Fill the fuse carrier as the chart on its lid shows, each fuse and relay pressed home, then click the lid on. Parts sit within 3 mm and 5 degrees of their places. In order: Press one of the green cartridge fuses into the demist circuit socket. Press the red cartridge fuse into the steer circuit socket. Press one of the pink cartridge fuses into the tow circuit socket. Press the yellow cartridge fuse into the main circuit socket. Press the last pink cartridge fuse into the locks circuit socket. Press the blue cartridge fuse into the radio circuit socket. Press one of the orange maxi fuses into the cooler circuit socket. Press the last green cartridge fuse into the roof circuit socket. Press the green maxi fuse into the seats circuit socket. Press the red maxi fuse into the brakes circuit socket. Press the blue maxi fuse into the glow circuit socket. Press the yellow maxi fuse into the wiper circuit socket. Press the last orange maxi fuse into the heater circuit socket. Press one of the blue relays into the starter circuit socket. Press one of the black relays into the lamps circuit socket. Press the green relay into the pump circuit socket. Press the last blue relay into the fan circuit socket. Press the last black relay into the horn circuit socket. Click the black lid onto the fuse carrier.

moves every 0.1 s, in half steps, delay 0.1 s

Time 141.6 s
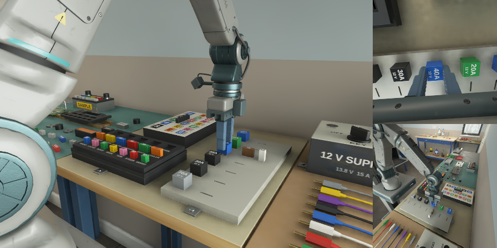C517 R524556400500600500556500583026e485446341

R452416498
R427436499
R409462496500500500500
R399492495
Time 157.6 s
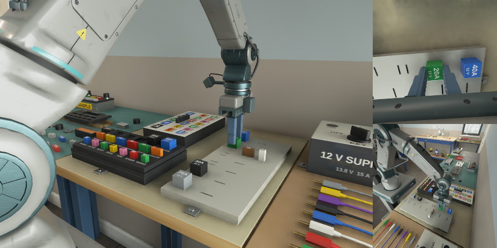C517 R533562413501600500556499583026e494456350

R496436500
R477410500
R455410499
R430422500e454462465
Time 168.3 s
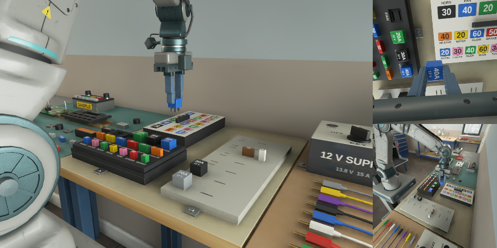C517 R486536420501600500556499583026e469442341

R386522488497500499500
R393536489
R421554493
R453566495
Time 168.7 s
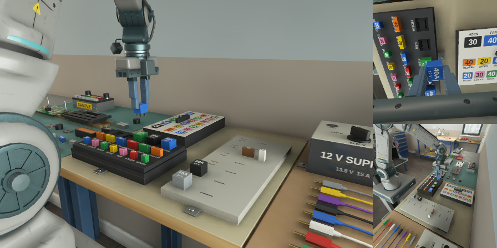C517 R464542418501600499556500583026e463441343

R480560498
R495544499
R500522500
R502510499
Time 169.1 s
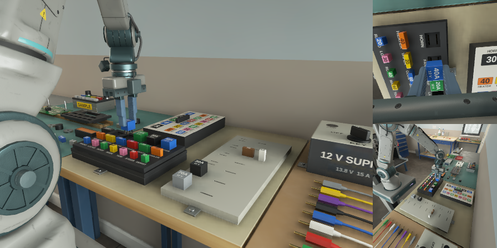C517 R460552418501600499556500583026e463443347

hold
hold
hold
R500504500
R500510500
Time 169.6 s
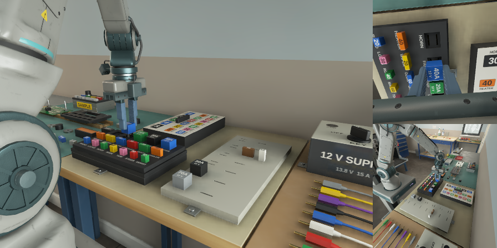C517 R460553418501600499556500583026e463443348

R500514500
R500514500e508504505
R500510500502500499500e509504504
R500510500e506502503
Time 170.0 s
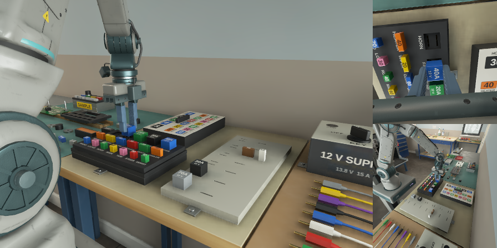C517 R460555418502600500556499583026e464444348

R500512500
hold
hold
R502502499
R502496499
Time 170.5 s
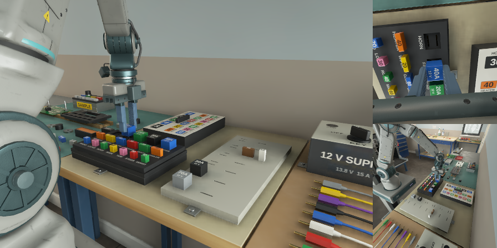C517 R460555418502600500556499583026e464444348

R502494499
R500496500
R500504500
R500510500
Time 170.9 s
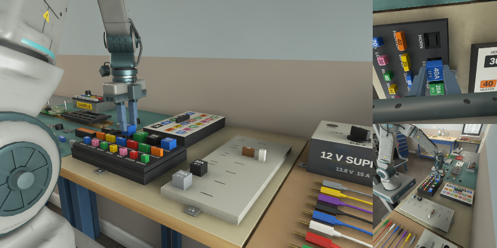C517 R460555418501600500556499583026e464444348

R500512500
R500512500
hold
hold
R500502500
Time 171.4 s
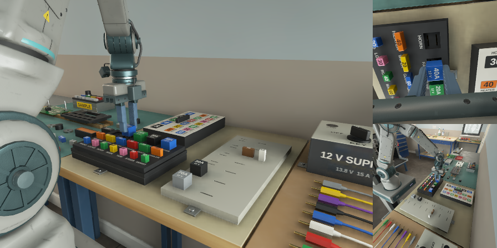C517 R460555418502600500556499583026e464444348

R499494498
hold
R499496498
R501506502
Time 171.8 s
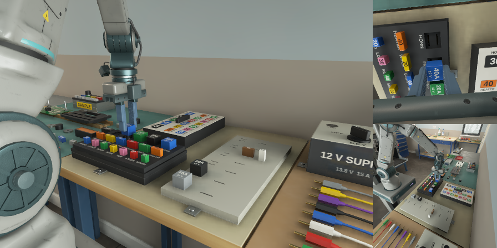C517 R460554418501600500556499583026e464443348

R501512502
R500512500
hold
R500512500
hold
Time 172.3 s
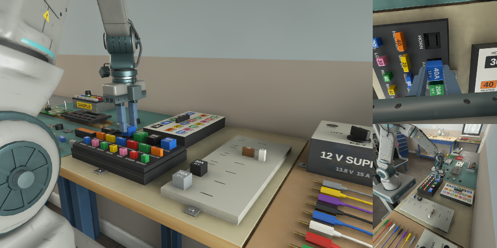C517 R460555418502600500556499583026e464444348

hold
R498502501
R498494501
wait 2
R500506500
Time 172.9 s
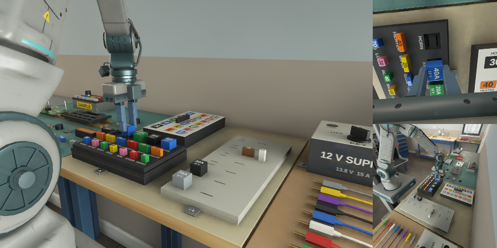C517 R460554418501600500556499583026e464444348

R500512500
R500512500
R499508498
hold
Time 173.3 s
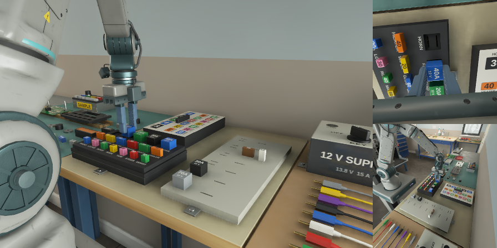C517 R460556418501600500556499583026e464444349

hold
hold
R503516498
R505526497
R505532497
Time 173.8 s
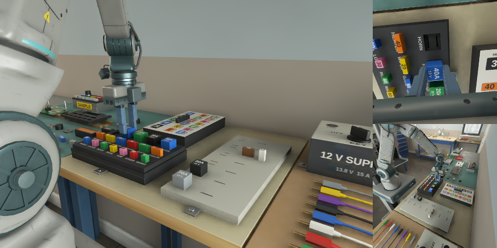C517 R460557418501600501556499583026e464444349

R503536498
R503540498
R503542498
hold
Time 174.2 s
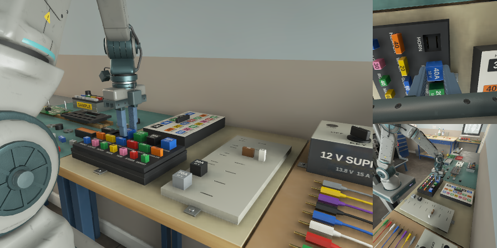C517 R460558418501600501556499583026e465445350

hold
R502520499
R502510499
R502514499
R502520499
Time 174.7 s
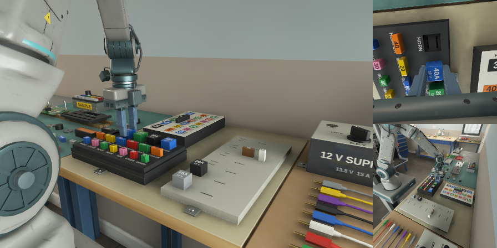C517 R460558418501600501556499583026e464445350

R502528499
R502532499
R502536499
R502538499
